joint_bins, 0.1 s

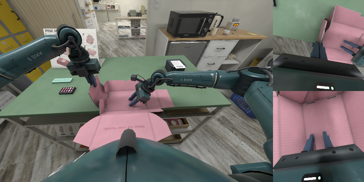R joints 82 36 -98 104 -79 45 -33, 431 1 878, -1 63 -78, 100 2 1, 30. L joints 85 42 -72 101 -89 104 59, 459 178 995, 0 -5 -100, 0 -100 5, 2. Torso joints 358. Base. Head -4 45. Camera 108 -6 1289, 70 -5 -71, -7 -100 0

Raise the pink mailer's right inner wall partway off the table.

128 128 128 128 129 128 128 70 128 128 128 128 128 128 128 0 127 128 128 128 128 128
